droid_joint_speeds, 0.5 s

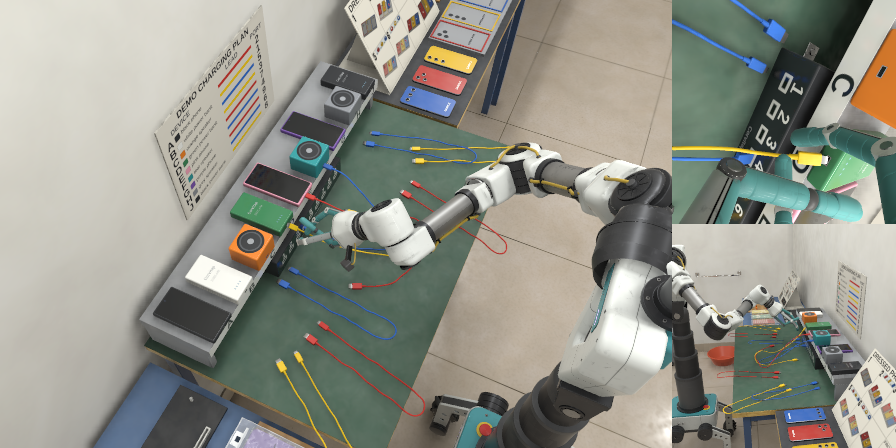R joints 41 36 -67 114 10 -81 74, 651 -117 108, 69 -2 -73, 72 -9 69, 41, tips 0 53 154, 12 7 199, -13 7 199. Torso joints 433. Base. Camera 223 572 1385, 25 -49 -83, -90 -44 -1

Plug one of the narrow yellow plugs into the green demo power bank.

[-0.09, 0.10, -0.03, 0.02, -0.22, 0.23, 0.01, 0.75, 0.000, 0.000, 0.000, 0.000, 0.000, 0.000, 0.000, 0.000, 0.000, 0.000, 0.000, 0.000, 0.000]
